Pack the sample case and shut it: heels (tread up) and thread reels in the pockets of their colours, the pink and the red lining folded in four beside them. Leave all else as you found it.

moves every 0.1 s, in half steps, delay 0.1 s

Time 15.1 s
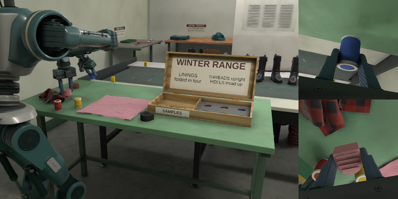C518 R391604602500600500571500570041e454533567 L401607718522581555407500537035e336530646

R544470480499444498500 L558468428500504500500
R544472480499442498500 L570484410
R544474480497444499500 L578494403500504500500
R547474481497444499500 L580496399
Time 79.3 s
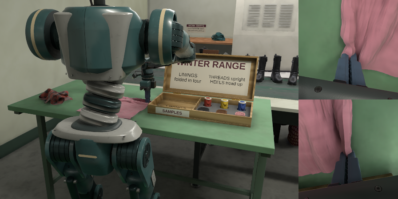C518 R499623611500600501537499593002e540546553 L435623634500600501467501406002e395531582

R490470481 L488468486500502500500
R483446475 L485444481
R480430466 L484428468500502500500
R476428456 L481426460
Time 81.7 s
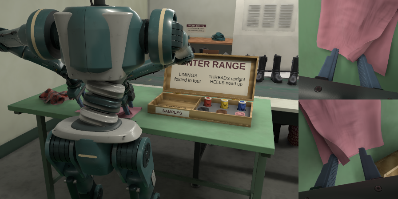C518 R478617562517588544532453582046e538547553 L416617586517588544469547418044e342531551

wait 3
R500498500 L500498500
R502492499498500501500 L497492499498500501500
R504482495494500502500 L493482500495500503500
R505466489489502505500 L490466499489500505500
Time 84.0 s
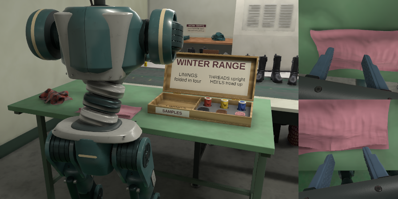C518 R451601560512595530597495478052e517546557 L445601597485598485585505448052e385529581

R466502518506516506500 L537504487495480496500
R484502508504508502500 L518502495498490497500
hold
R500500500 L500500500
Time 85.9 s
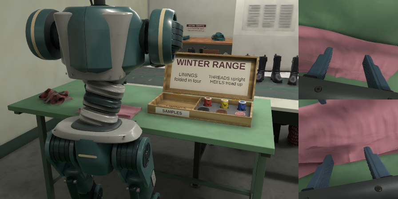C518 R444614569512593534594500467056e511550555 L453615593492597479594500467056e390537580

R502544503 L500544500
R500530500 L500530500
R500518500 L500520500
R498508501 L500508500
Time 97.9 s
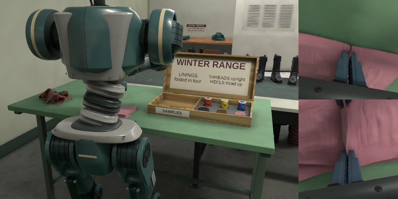C518 R445620569511594533595500469003e512553554 L453621592493597478595500469004e392542580

R529410493489482502500 L510406493492482503500
R538410492489476502500 L517406489492476503500
R554422491491466504500 L527418482492468506500e507460507
R572438486491456504500 L538434475492460506500
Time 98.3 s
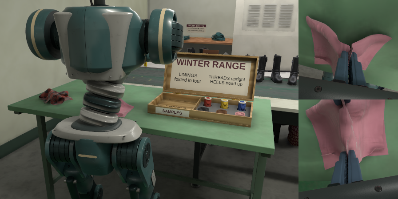C518 R452600568503596528599501485003e527542557 L456600591495596472599500485004e390532581

R589454482491448504500 L548450468490452507500
R599464480491442504500 L556460465491446504500
R604468479489440502500 L560464463491442504500
R608468479488440500500 L561464462491442504500
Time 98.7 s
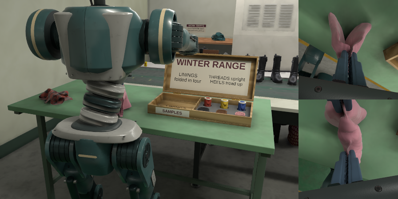C518 R468591564492597522598504518003e547536553 L465591585502594466599504515004e393529582

R607468477488440500500 L561464462489444502500
R608470474488440500500 L563468461491444501500
R606478471493444497500 L567476456493446500500
R605490467498450497500 L571486448497450499500
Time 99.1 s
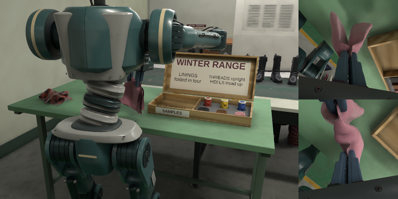C518 R490584559483598509582509557003e572530537 L478584577515592464584508553004e397527583

R603500463502456496500 L575498439503454498500
R602508459508460497500 L577508432507456500500
R600512456509460499500 L580512428510456501500
R592512458509464499500 L574512434509460499500
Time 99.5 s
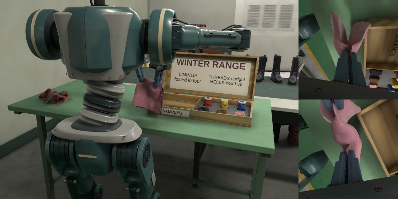C518 R512583551482598506559506581003e588528514 L494583565526592472562506579004e405525583

R566510473506476498500 L552510456506472498500
R535506491503488498500 L527506482503484501500
R520504501502492499500 L518504481500496500500e533446492
R518504502503494501500 L516506473498500501500e559366473
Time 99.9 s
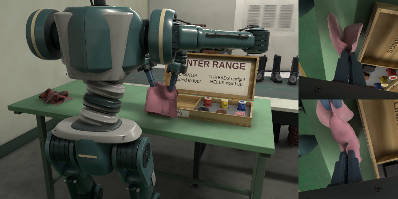C518 R526585545482598508543501590003e594527493 L506585555531594483544501590004e418519582

R519504500504494499500 L512506497504492502500e571324448
R518504498504494499500 L509504518506486501500e555376449
R517504501503494501500 L510504515504488499500e535450470
R519506514504496499500 L516508513504492499500e526488485
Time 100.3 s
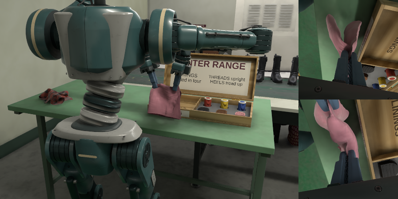C518 R530586545481598509539499592003e594526490 L509586554531594487540499592004e429495574

R525512534509498499500 L525510531510492501500
R530518552512500500500 L529516551513492501500
R529522565513500501500 L527522563513494501500
R527526573514502500500 L528528572513496501500
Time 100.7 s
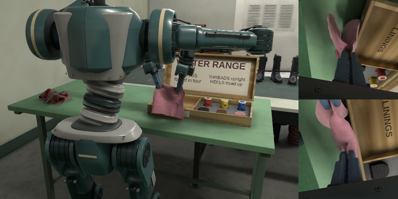C518 R535588551481597514538494592003e594526488 L513588560532595494534494594004e434494572

R528530575516504502500e496504527 L531532576514496500500e522542505
R529536577516504502500 L532538577516496499500e522548505
R530540578514504500500 L529542577514496500500e527550501
R529548577513502498500 L530546578513496498500e526554500
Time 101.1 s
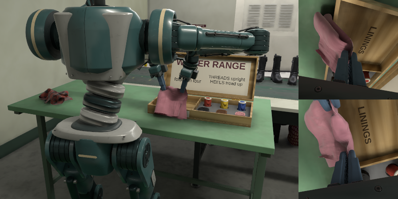C518 R541595569480595526540484590003e593529496 L520596577531595506532484594004e440505573

R530552574515504497500 L531550576514496496500e513574506
R528556568514504496500 L526554572513496494500e506588508
R526556562511504495500e494514523 L522556567511496495500e504594502
R522552552508502497500e486524533 L519552557509498496500e507584496
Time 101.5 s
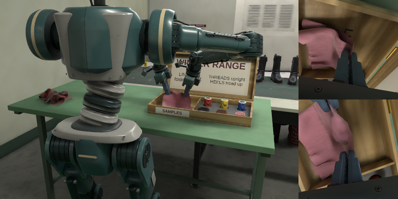C518 R548607584483592535542475587003e591533504 L525606593533593515529475593004e442523574

R520550542506502498500 L514550546508498497500e508576490
R515540531 L509540532505498497500e508556490
R510524519503500498500 L504526521503498498500e509534492
R505514511502500499523 L503514512502500499522
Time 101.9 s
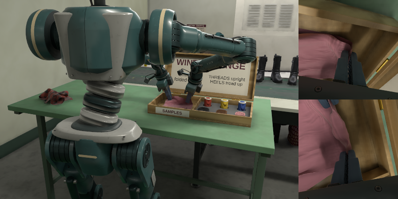C518 R552615592485591538543471586003e589537508 L528615601534592519528471592004e444533572

R503506505502502499500 L503504508502500499500
R504500507 L504500509
R503496512502500499500 L505498511503498501500
R505492516503500498500 L506494513504498499500
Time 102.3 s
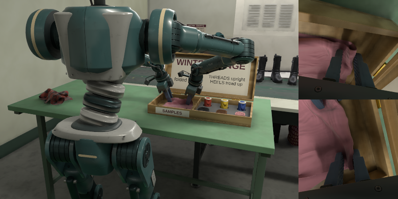C518 R553617594485591539543470585022e588538510 L528617604534592520527470591026e445536571

R505488516504502499500 L505488516
R507476510504502499500 L500476512503500498500
R504462499503502498500 L494460502
R502448484 L476448492502500499540
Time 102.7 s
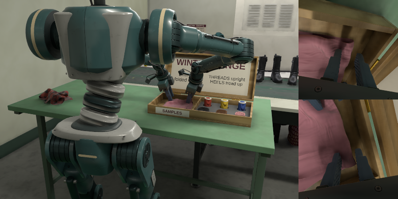C518 R554614597486590542544468584026e588537510 L529614606535591522526468591026e445535571

R500440471 L456438481498502501540
R500440460498498501500 L435438474493504504540
R497446449495498503500 L416442467489508505540
R496450443492498506500 L401448470483510507540
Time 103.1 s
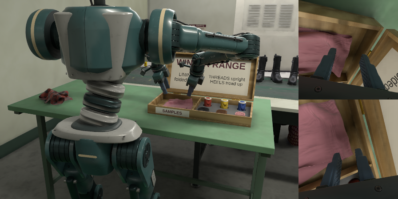C518 R554601590487590542543467584026e592531501 L519601602534592520528470591053e430519579

R489446440488496508500 L392450478478512510532
R485446441485494510524 L393454487473514513500
R481446446482492512500 L401458496472516516500
R482454454483494511500 L419466501476516514500
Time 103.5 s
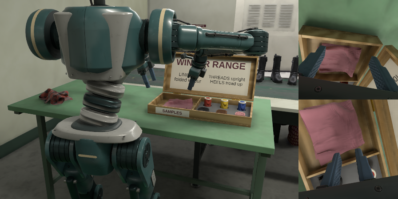C518 R551590577480592533542477588031e594527492 L497591598528596502538487592089e411513583

R486466468487496509500 L445478503481512510500
R491482482492496506500 L471490503487506506500
L487496502
hold
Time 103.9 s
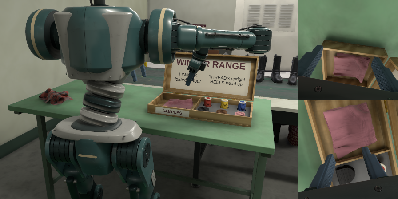C518 R548584571474593525540487591050e594526490 L487586598522597490544499590090e406514583

L500500500
hold
hold
R487502502502500506500 L488502503501508502460
R467502505504500514500 L470506505501518502460
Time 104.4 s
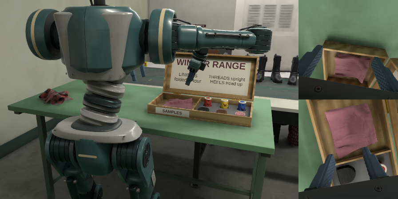C518 R548584571474593525540487591050e594526491 L487586598522597489544500590090e406514583

R436504511506500527500 L443510511502534503460
R409506515510498537500 L418514518503548505466
R384508517512496547500e495518525 L397518525506562506500
R370506517514496553500e492522534 L383522527508570504500
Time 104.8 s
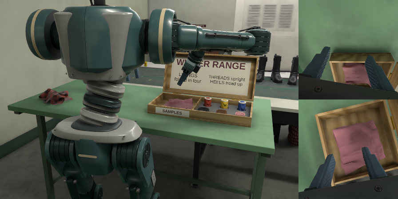C518 R533585574454584530542490590050e594529494 L473589601515598486568500574056e396516583

R362504519515494555500 L376522529508576504500
R360504520516494557500 L374522530508578504500
R363504521517494558500 L374522530508576504500
R368502518519494557500 L377522531508576502500e432504477
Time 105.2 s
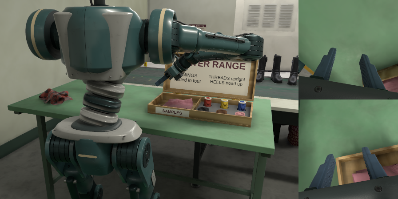C518 R509585578428560535541496591050e591535501 L450593607506599485594500534044e384517580

R381500516517494551500 L378522530509576499500e432500473
R399498514514496543500 L379520532509576499500
R427498510511498531500 L379522532509576499500
R456500505508498519500 L379522532509576499500
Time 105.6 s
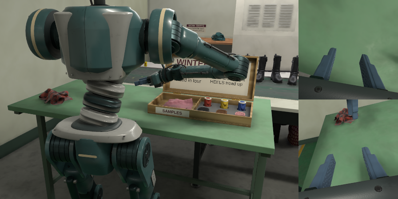C518 R482586582410524536537500593050e580560508 L421598614498600491597500474044e366519573

R479498504504500509500 L379522532509576496500
L382520532508576494500
R500500500 L394518529507568496500
L410516523505560497500
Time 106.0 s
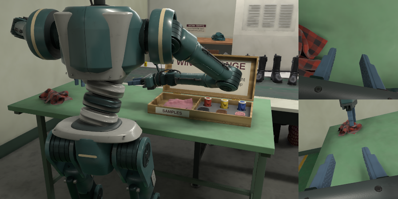C518 R478586583409518537537500593050e577564508 L399602619498600497574500433044e356521566

L437512517503544498500
L459506510501526497500
L482502505502512499500
hold
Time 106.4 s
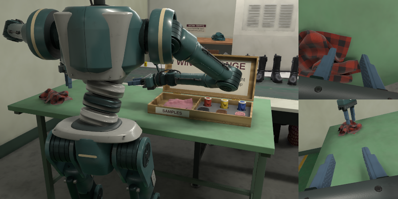C518 R478586583409518537537500593050e577564508 L385604623500600500548500412044e351523562

L501500502500502500500
L501500502
hold
L502502499
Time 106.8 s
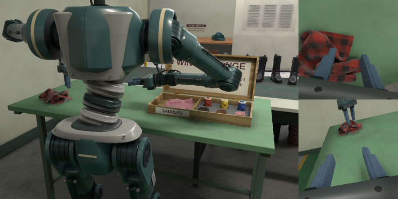C518 R478586583409518537537500593050e577564508 L384604623500600500546500411044e351523562

L500510500
L499522498e504500507
L499540498
L500552500
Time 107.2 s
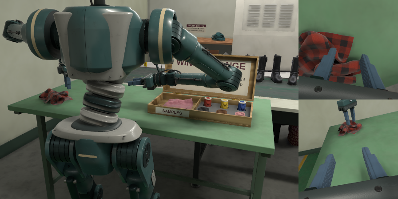C518 R478586583409518537537500593050e578564508 L384608623500600500546500411044e352524563

L499560498
L499556498
L499546498
L500536500
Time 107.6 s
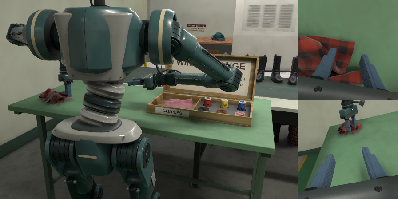C518 R478586583409518537537500593050e578564508 L384619623500600500546500411044e354529565

L500524500
L500514500500498500460
L499506503500500500460
L498506504500500500461
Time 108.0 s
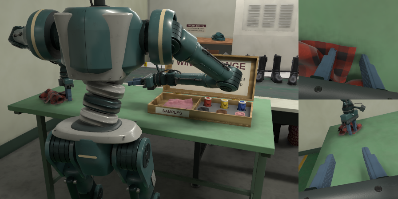C518 R478586583409518537537500593050e577564508 L384623623500600500547500412035e356530565

L496506508
L492506510
L492506513
L492506513
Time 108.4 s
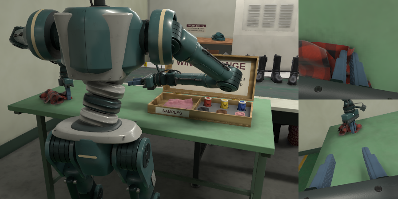C518 R478586583409518537537500593050e577564508 L383623625500600501547501412002e357531566

L492506510
L494506506
hold
hold
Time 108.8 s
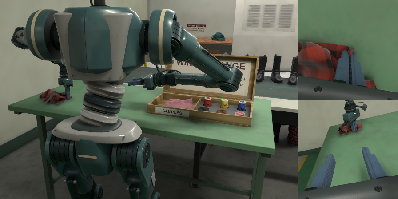C518 R478586583409518537537500593050e577564508 L382623627500600501547501412002e357531567

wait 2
R498500501500498500500 L500492500
L503474498500502500500
R497500499 L508442494500506500500
R497500499 L513416491500508500500
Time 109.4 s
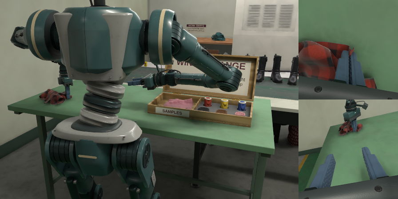C518 R478586583408518536536500593050e577564508 L382621627500600501546501411002e357530566

L521398488500510500500
L531394482498514501500e483452485
L546394472498520501500e487454487
L559398466500526500500e494456492
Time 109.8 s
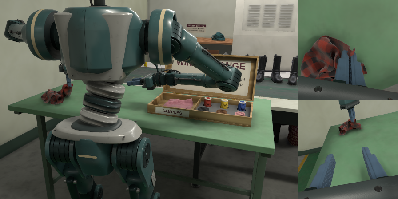C518 R478586583408518536536500593050e577564508 L388598624500600501538501407002e351519562

L566406461497528499500e498464494
L569404459497530499500
L571402458500530500500
L572404457500532500500
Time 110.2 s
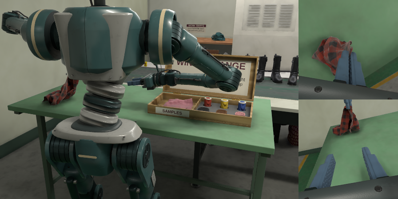C518 R478586583408518536537500593050e577564508 L402578616500600500518500402002e351512561

L573404459498530501500
L573404459498530501500
L572404457500530500500e533452514
L571404458499532498500e538450514
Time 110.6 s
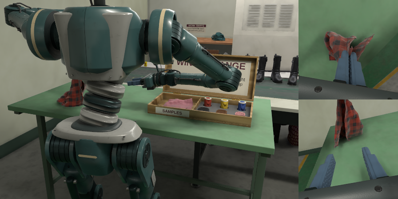C518 R478586583408518536537500593050e577564508 L417557607500600501496501400002e357503564

L567410460499530498500e540454514
L561420465498526501500e540460514
L546440475500518500500e533468510
L531462485500512500500
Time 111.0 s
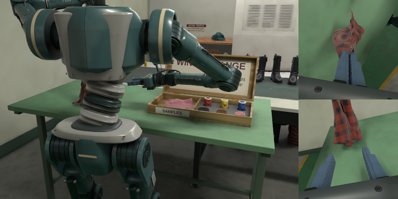C518 R478586583408518536537500593050e577564508 L429541600500600500477500403002e363496566

L512484492
L503496498
hold
hold
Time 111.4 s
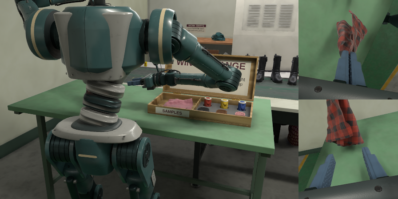C518 R478586583408518536537500593050e577564508 L433536598500600500472500404002e366493567

hold
hold
hold
hold
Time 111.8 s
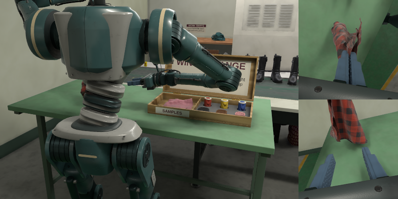C518 R478586583408518536537500593050e577564508 L433536598500600500472500404002e366493567

hold
hold
hold
hold
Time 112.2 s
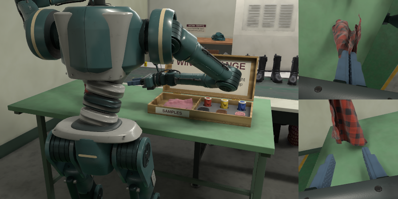C518 R478586583408518536537500593050e577564508 L433536598500600500472500404002e366493567

hold
hold
hold
hold
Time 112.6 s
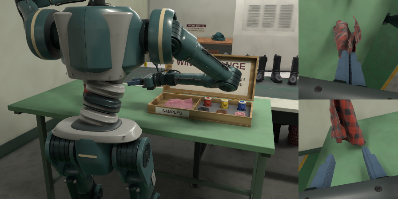C518 R478586583408518536537500593050e577564508 L433536598500600500472500404002e366493567

hold
hold
hold
hold
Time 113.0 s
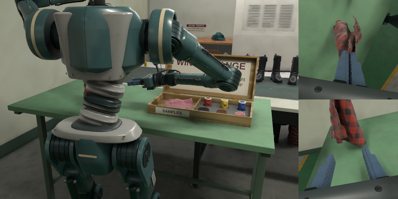C518 R478586583408518536537500593050e577564508 L433536598500600500472500404002e366493567

hold
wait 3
R497498502499496498500
R492498506499492496500
R482496509496486491500
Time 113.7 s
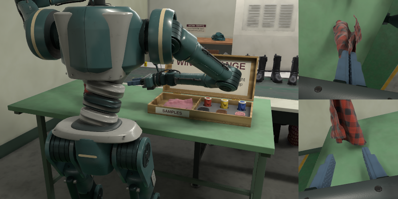C518 R477586583408518534535500594050e577563510 L433536598500600500472500404002e366493567

R474496512496480486500
R469494518496472483500
R464494521497468481500
R459490525498462475500
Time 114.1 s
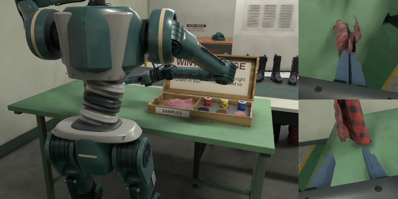C518 R472584586406528518519500598050e572558524 L433536598500600500472500404002e366493567

R454488525498458472490
R454488528500458471500
R458492528501460473500
R468492521503470479500
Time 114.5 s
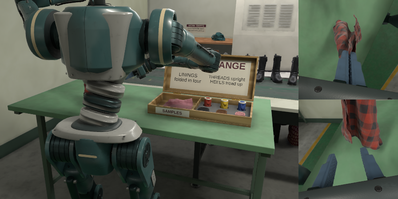C518 R463582591410544494493500600040e562551539 L433536598500600500472500404002e366493567

R480494513501480487500
R492496506501490494500
hold
hold
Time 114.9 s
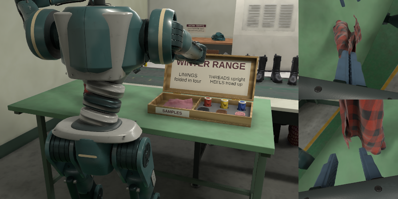C518 R458581594418553480476500597040e551546548 L433536598500600500472500404002e366493567

hold
hold
R494504499
R489508498
R477516494
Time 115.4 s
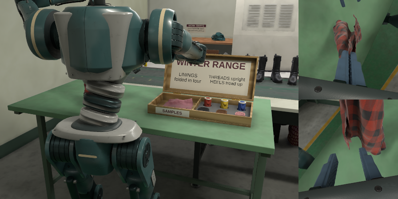C518 R458581594418553480476500597040e550547548 L433536598500600500472500404002e366493567

R469522489
R461526488
R458528487e477508508
R459526489
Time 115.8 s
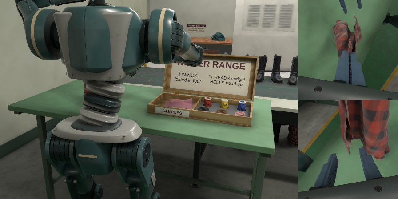C518 R452585593418553480476500597040e547549549 L433536598500600500472500404002e366493567

R465524490
R473518492 L500498500
R484512494
R493504497
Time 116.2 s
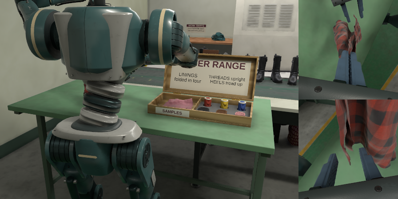C518 R445590590418553480476500597040e543551550 L433536598500600500472500404002e366493567

hold
R500500500
R500500500500500500460
hold
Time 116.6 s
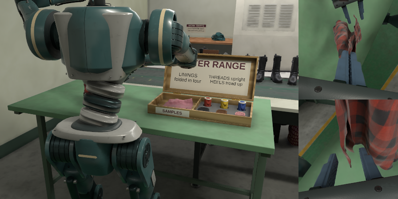C518 R444591590418553480477500597040e542551550 L433536598500600500472500404002e366493567

hold
hold
hold
hold
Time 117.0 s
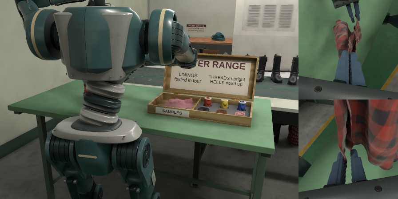C518 R444591590418553480476500597006e542551550 L433536598500600500472500404002e366493567

hold
hold
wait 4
R503498498501502497500 L497502499500494500500
R506494494501504494500 L495502496500486500500
